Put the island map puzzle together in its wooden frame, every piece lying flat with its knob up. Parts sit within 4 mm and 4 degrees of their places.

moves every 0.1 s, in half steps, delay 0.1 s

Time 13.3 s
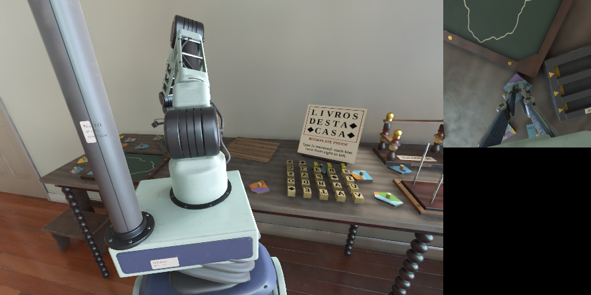C525 R438615487501600500459500591010e474488430

R500494500
R500474500
R496452499
R480442492500506500500
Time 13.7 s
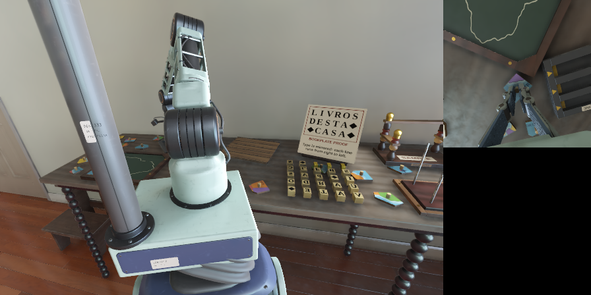C525 R438611487501600500459500591010e475487430

R464448485500516500500
R448468479498532500500
R439484477498548500500
R440496479498558500500
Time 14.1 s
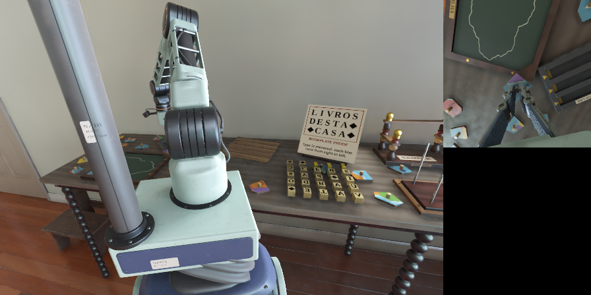C525 R429602483500600500476500597010e471482425

R449500481500558500500
R453500482500558502500
R455500481500558502500
R455500481498558500500
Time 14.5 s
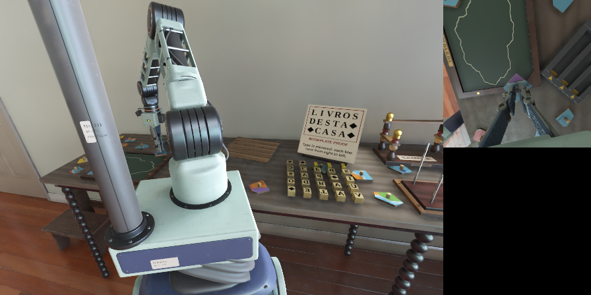C525 R418601479500600500520500598010e461481422

R453500482498558500500
R453500482500558500500
R453500482500558502500
R455500481500558502500
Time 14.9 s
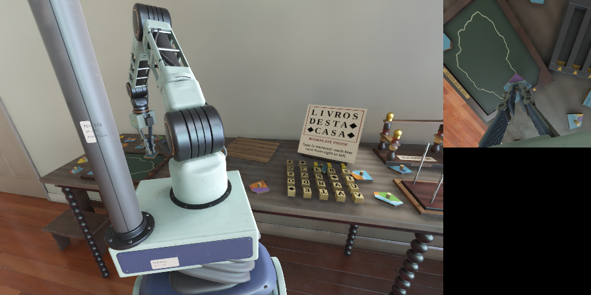C525 R408601475500600500560500580010e453481419

R455500481500558500500
R453500482498560500500
R453500484500558500500
R455500483500558500500
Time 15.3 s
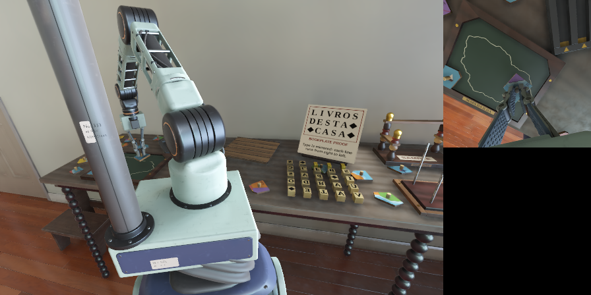C525 R398601471500600500589500546010e444482415

R455500481500558500500
R453500482498560502500
R453500482500558502500
R455500481500556500500
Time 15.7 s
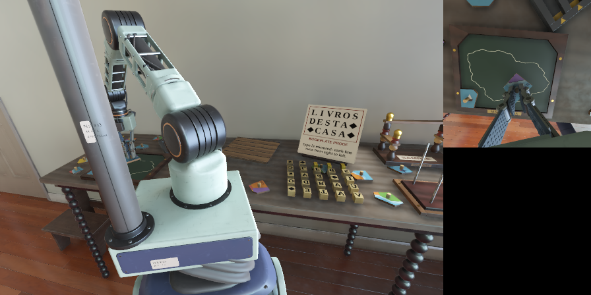C525 R387601467500600500600500504010e436484411

R455500481500558500500
R453502482500560500500
R453500482500558500500
R449500481500558500500
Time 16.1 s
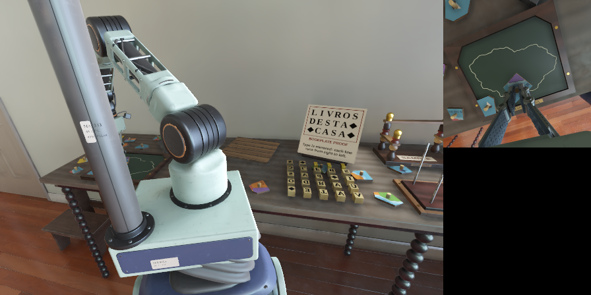C525 R377601463500600501592500461010e428487406

R442502478498556500500
R435506475500544500500
R435512475500532500500
R453522482500516502500
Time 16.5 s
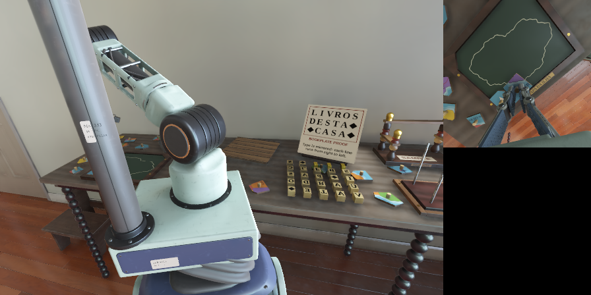C525 R364602459501600501572500430010e420493402

R475530489
R491524496
R498514498500500500500
R500504500
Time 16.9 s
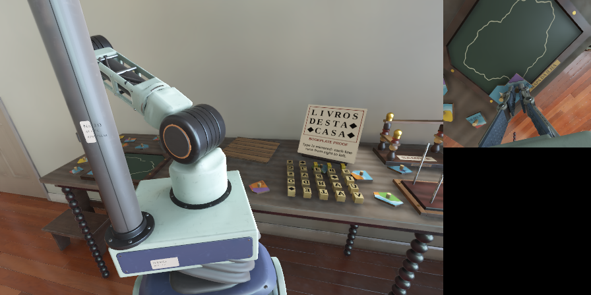C525 R359607457500600501568500427010e415498401

R500502500
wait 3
R500502500
R500506500500502500500
R500510500
